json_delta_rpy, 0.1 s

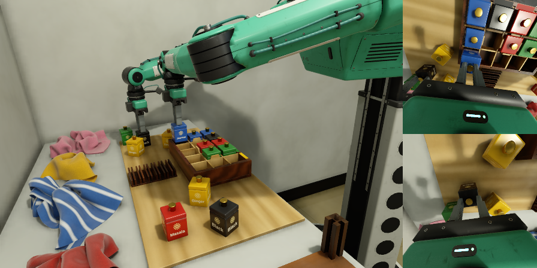R 718 -271 846, -1 0 -100, -40 92 0, 32. L 562 -148 903, 0 0 -100, -28 96 0, 15. Base. Camera 527 753 1187, -5 -93 -35, -100 7 -6

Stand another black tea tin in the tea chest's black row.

{"right": {"position": {"x": -0.5, "y": 0.0, "z": -0.9}, "rotation": {"roll": 0.1, "pitch": 0.1, "yaw": 0.0}, "grip": 0.00}, "left": {"position": {"x": 0.1, "y": 0.0, "z": -9.5}, "grip": 0.00}}
